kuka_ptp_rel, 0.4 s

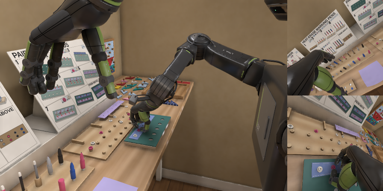R joints 109 30 -115 114 -114 86 -61, 479 -139 20, -1 0 -100, 84 -54 -1, 6, tips 18 31 106, 18 60 108, 6 44 66, -10 41 60, -21 40 54. L joints -4 134 34 102 119 -70 34, 424 285 327, 0 0 -100, -100 0 0, 96, tips 15 12 123, 21 -106 124, 4 -106 125, -13 -107 122, -28 -104 102. Torso joints 329. Base. Camera 214 566 435, 31 -89 -34, -94 -33 0

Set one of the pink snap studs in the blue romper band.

R: PTP_REL {A1 0.13, A2 0.14, A3 0.08, A4 0.04, A5 0.11, A6 0.05, A7 -0.17}
R: GRIP(6.8)
R: SET_index({index_x -1.0, index_y 1.6, index_z -0.2})
R: SET_middle({middle_x 0.0, middle_y 0.0, middle_z 4.3})
R: SET_ring({ring_x 0.1, ring_y -1.4, ring_z 3.6})
R: SET_little({little_x -0.1, little_y -1.0, little_z 3.0})
